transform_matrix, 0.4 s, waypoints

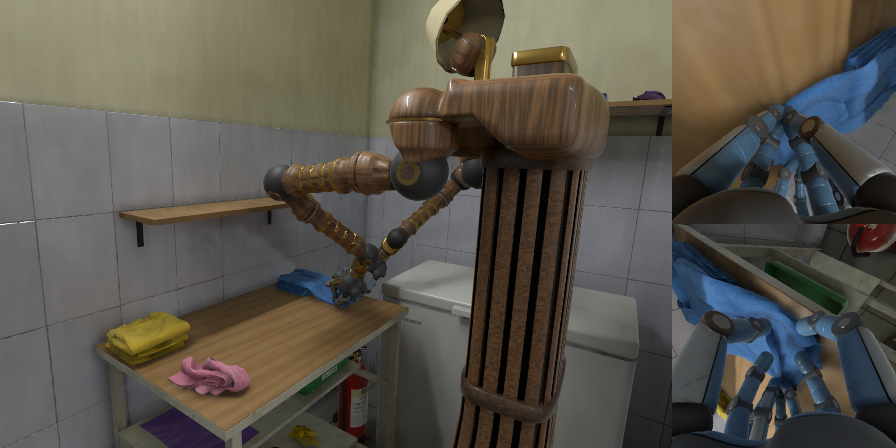R 578 -291 43, 57 21 -79, -76 50 -42, 50, tips 0 -35 179, 35 0 179, 0 34 179, -35 0 179. L 565 -158 27, 57 -21 -79, 76 51 41, 2, tips 0 9 183, 12 1 184, -3 -13 183, -10 -1 181. Base. Camera -273 1060 592, 57 -81 -17, -81 -58 3
right matrix: -0.306 -0.761 0.573 0.578 -0.841 0.497 0.212 -0.291 -0.446 -0.417 -0.792 0.043; gripper: 0.050; thumb: 0.000 -0.035 0.179; index: 0.035 0.000 0.179; middle: 0.000 0.034 0.179; ring: -0.035 0.000 0.179
left matrix: -0.313 0.757 0.574 0.565 0.835 0.507 -0.213 -0.158 -0.452 0.413 -0.791 0.027; gripper: 0.002; thumb: 0.000 0.009 0.183; index: 0.012 0.001 0.184; middle: -0.003 -0.013 0.183; ring: -0.010 -0.001 0.181
base: 0.000 0.000 0.000

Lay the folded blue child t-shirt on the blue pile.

right matrix: -0.306 -0.761 0.572 0.578 -0.841 0.497 0.212 -0.291 -0.446 -0.417 -0.792 0.031; gripper: 0.049
left matrix: -0.313 0.757 0.574 0.565 0.835 0.507 -0.212 -0.157 -0.452 0.413 -0.791 0.027; gripper: 0.000; thumb: 0.000 -0.002 0.177; index: -0.002 0.000 0.177; middle: 0.000 0.001 0.176; ring: 0.001 0.000 0.175
